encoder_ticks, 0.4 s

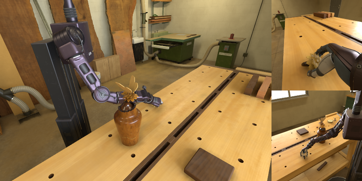R joints 21 12 -33 66 47 -34 25, 522 6 23, -6 66 -75, 100 -1 -8, 56, tips 13 4 105, 20 73 106, 5 73 106, -8 34 55, -18 33 50. Torso joints 930. Camera 413 -886 607, -3 88 -47, 100 1 -4
2285,2184,1673,2801,2583,1663,2333,56,13,4,105,20,73,106,5,73,106,-8,34,55,-18,33,50,930

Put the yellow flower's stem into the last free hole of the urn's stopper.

2285,2187,1672,2810,2587,1656,2333,40,13,14,105,20,70,106,5,68,105,-8,34,52,-17,33,48,930
